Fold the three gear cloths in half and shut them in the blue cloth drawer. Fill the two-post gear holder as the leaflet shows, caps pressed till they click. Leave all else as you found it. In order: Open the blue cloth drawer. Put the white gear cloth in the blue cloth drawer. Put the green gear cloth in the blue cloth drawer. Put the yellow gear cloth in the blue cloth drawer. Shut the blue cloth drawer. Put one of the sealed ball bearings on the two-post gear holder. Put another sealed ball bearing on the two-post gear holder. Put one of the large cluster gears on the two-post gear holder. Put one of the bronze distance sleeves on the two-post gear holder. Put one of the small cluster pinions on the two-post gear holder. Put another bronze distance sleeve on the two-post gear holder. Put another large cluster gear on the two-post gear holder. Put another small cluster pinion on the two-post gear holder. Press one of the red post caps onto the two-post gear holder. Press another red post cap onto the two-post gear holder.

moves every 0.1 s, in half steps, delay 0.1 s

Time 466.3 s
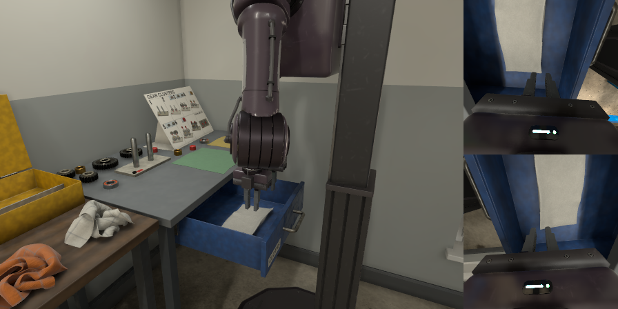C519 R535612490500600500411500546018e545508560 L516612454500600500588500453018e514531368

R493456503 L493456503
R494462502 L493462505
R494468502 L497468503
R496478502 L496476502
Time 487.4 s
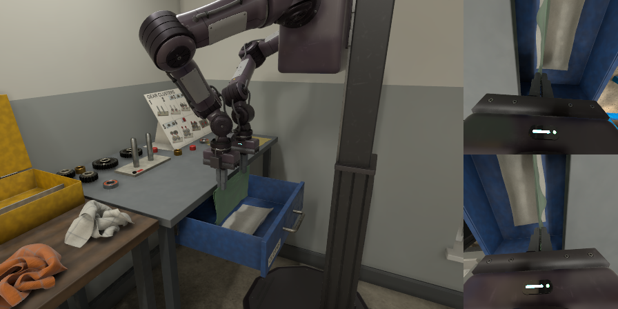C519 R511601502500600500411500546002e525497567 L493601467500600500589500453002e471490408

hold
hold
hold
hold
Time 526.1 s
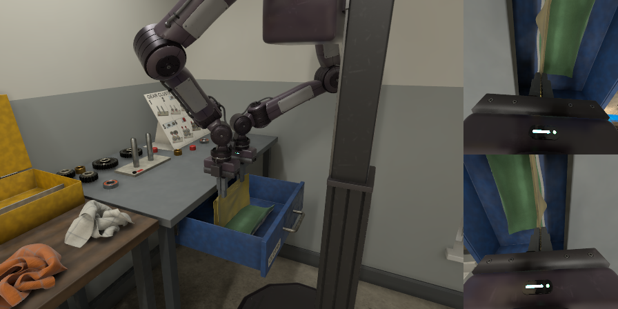C519 R510610501500600500411500546002e591518516 L494610469500600500589500454002e464495415

R523522488 L523522488
R523522488e506498493 L523520488
R521520489 L523522488
R523522488 L523522488
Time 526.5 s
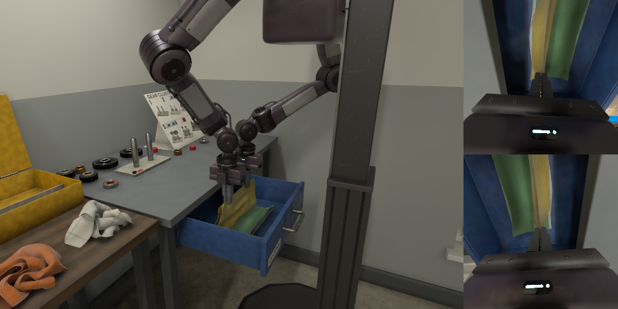C519 R515615499500600500411500547002e592517516 L498615467500600499589500454002e467498416

R523522488 L523522488
R523522488 L523522488
R523522488 L523522488
R523522488 L523522488
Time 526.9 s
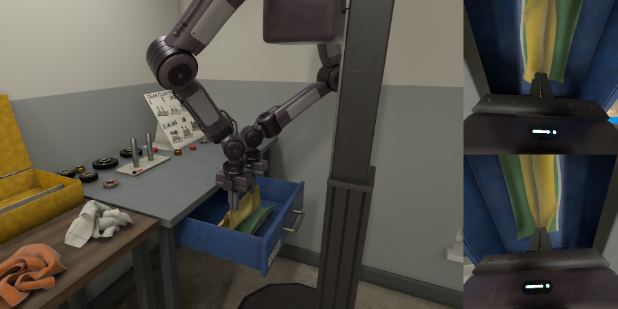C519 R520620496500600500411500546002e593517516 L503620464500600499589500454002e470501416

R523522488 L523522488
R523522488 L523520488
R523522488 L523522488
R523520488 L521522489
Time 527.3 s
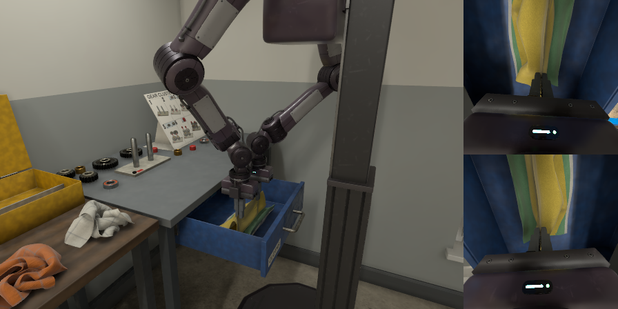C519 R524625494500600500411500546002e594517516 L508625462500600499589500454002e473504416

R523520488 L523522488
R523522488 L523522488
R521522489 L523522488
R521522489 L521520489
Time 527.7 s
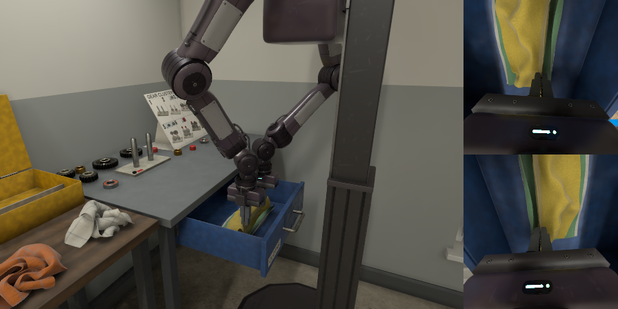C519 R529630491500600500411500546002e594517515 L513630459500600499589500454002e477506417

R519518489 L519518489e512508508
R516514491 L516514491
R513510494 L510510493
R507508497 L508508494
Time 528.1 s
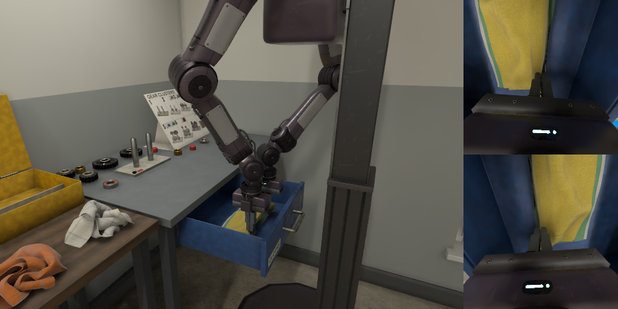C519 R533634489500600500411500546002e593517514 L516634457500600499589500454002e480509418

R506504498
hold
hold
hold
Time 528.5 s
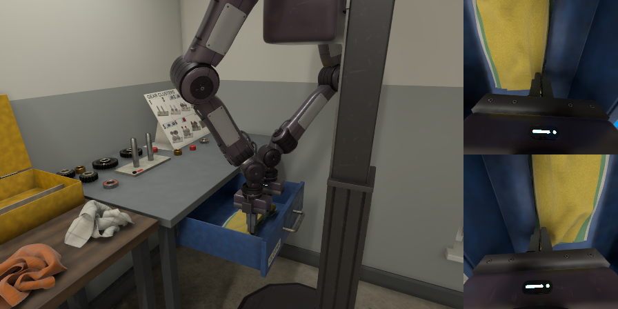C519 R534635489500600500411500546002e593517514 L517635457500600500589500454002e481509418

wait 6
R502498499
R504494498 L505496496
R507492497500498500500 L507492495
R508492499 L508492494502500499500
R508492499 L508492494
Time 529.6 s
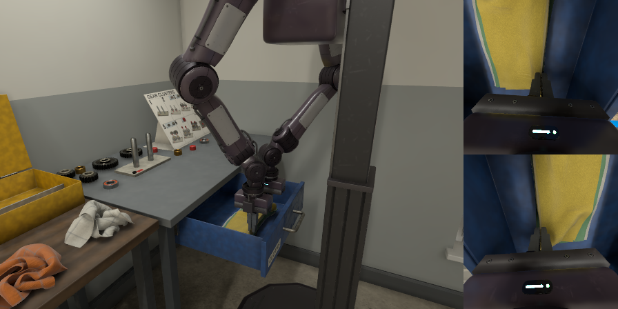C519 R534634488500600500411500546002e594517514 L518634456500600500589500454002e481509417

R511494495 L508494494
R513496494 L510496493
R511498495 L512498493
R511498495 L510500493
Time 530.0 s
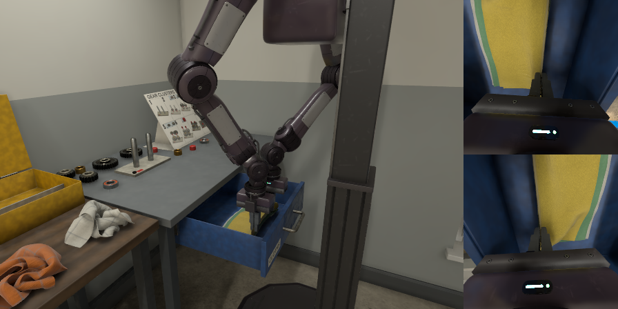C519 R536633487500600500411500546002e596516514 L520633455500600500589500454002e480509416

R512498497 L510500493
R512500497 L512498493
R511500495 L510498493
R511500495 L508500494
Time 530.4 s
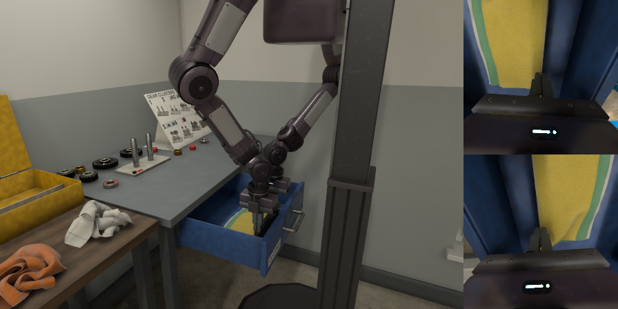C519 R538633486500600500411500546002e597515515 L522633454500600501589500454002e481509415

hold
hold
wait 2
R499494503 L497494499
R493488505 L493488503
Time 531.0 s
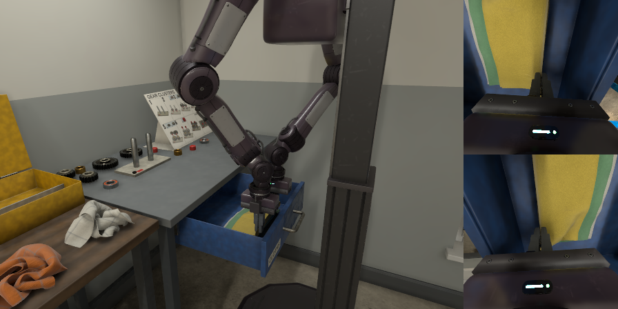C519 R539633486500600500411500546002e598515515 L523633454500600500589500454002e481509415

R488484507 L487484506
R484480509 L483480507
R481476511 L480476509
R479474511 L476474510e479484502
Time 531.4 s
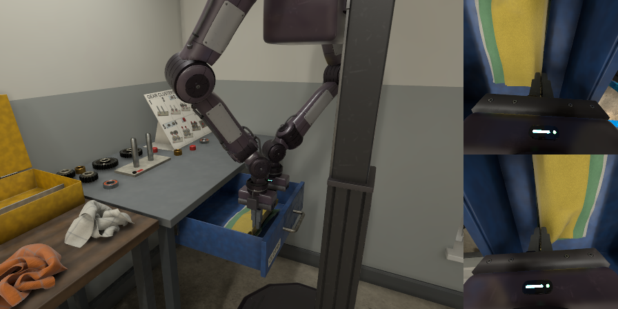C519 R537629487500600500411500546002e599515516 L520630455500600500589500454002e478508414

R479472511 L478474510
R479472511502500499500 L479472511
R479474511 L479472511
R477472512 L479472511
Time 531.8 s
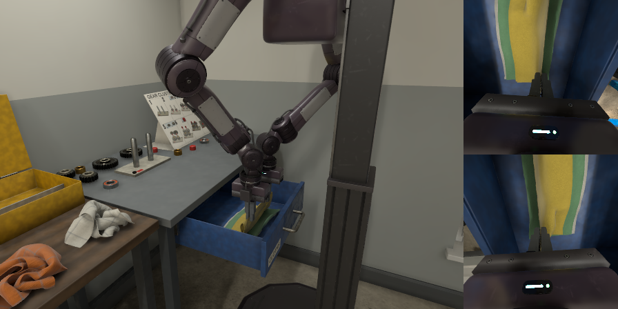C519 R532624490500600500411500546002e599514517 L515624458500600500589500454002e474504414

R476472510 L479474511
R478474510 L477474512
R479474511 L479472511498500501500
R479472511 L479472511
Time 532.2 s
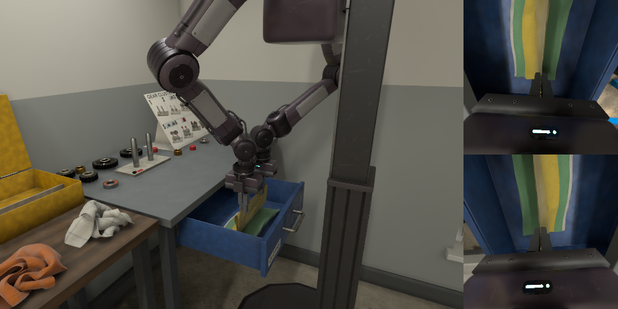C519 R527618492500600500411500546002e598515518 L510618461500600500589500454002e470501413

R479472511 L479472511
R476472510 L479474511
R476472510 L479472511
R478474510 L479472511
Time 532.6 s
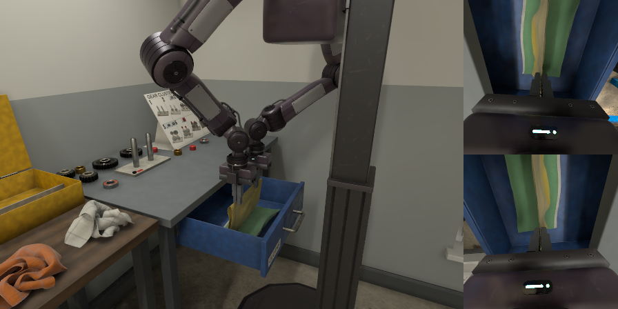C519 R521612495500600500411500546002e598515518 L505612463500600500589500454002e467499412

R477474512 L480474513e485484506
R477476512 L477476512
R475480513 L475480513
R472482512 L473482514
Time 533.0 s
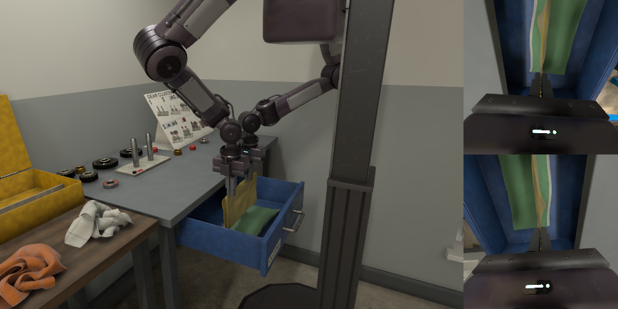C519 R516606498500600500411500546002e597515517 L500606466500600500589500454002e464495412

R471484513 L471484515
R471486515 L471488515
R475490513 L474490516
R481492511 L481490512
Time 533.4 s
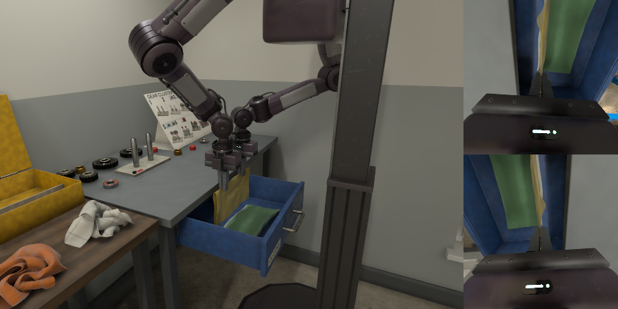C519 R509603501500600500411500546002e593517516 L493603469500600500589500454002e462493413

R488494507 L488492507
R491494504 L491494504
R496496502
R500498500
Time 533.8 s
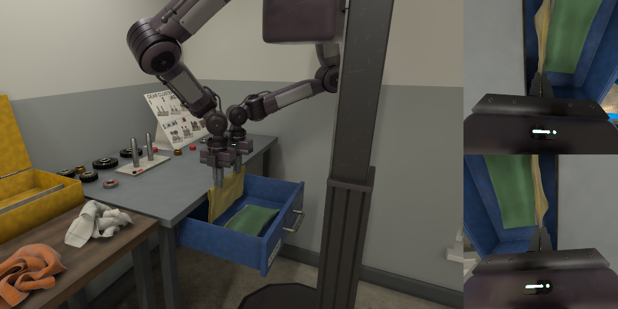C519 R506602503500600500411500546002e591517515 L490601471500600500589500454002e462492414

L500500500
hold
hold
hold
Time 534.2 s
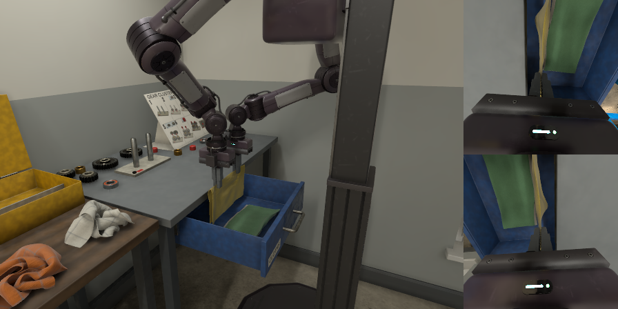C519 R506602503500600500411500546002e590517515 L489601472500600500589500454002e461492414

hold
hold
hold
hold
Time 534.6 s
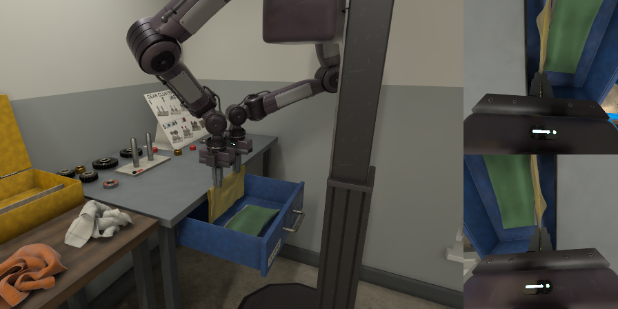C519 R506602503500600500411500546002e590517515 L489601472500600500589500454002e461492414

hold
hold
hold
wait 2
R500500500504500498500
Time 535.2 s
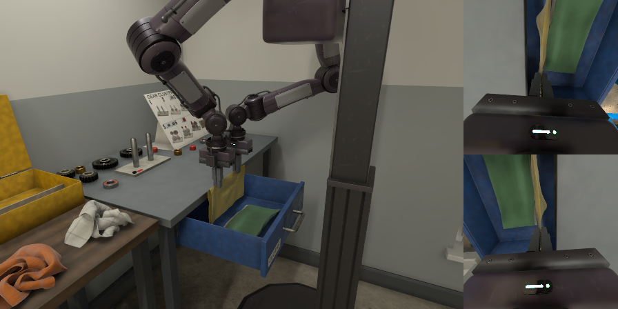C519 R506602503500600500411500546002e590517515 L489601472500600500589500454002e461492414

R500500500506500498500
R500500500509500496500 L500500500
R501502502510500493500 L498502501
R501502502510500493500
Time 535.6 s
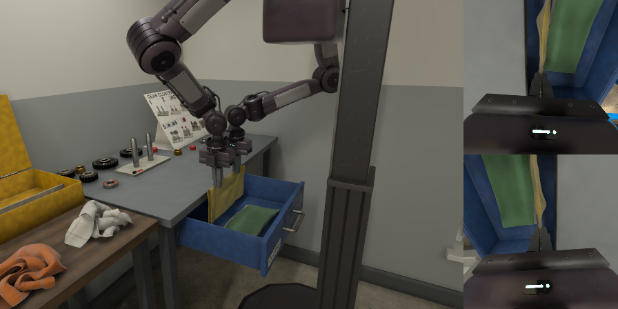C519 R505602503502600505411500546002e588518518 L489602472500600500589500454002e461492414

R501500502511500495500 L500502500
R501500502513500494500 L500502500
R501500502512500493500
R501500502508500494500 L500500500
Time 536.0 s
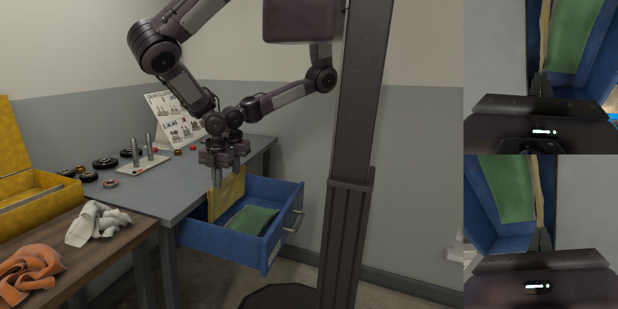C519 R505602504507599513411500546002e583518522 L489602472500600500589500454002e462492414

R500500500506500498500
hold
R503500501502500499500
hold
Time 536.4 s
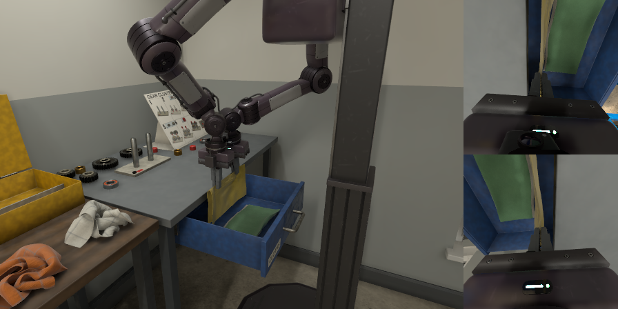C519 R505602504509598518411500546002e580518524 L488602472500600500589500454002e462492414

hold
hold
hold
hold
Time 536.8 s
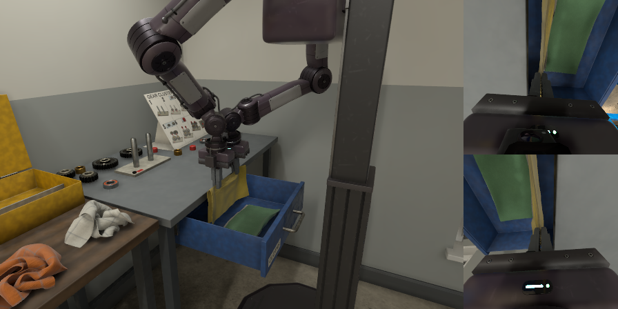C519 R505602504510598518411500546002e580518524 L489602472500600500589500454002e462492414

hold
hold
hold
hold
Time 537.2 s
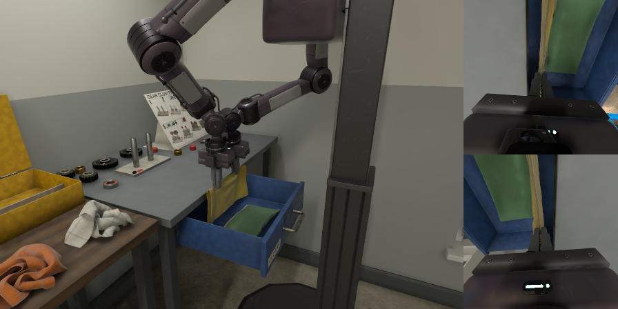C519 R505602504510598518411500546002e580518524 L489602472500600500589500454002e462492414

hold
hold
hold
hold
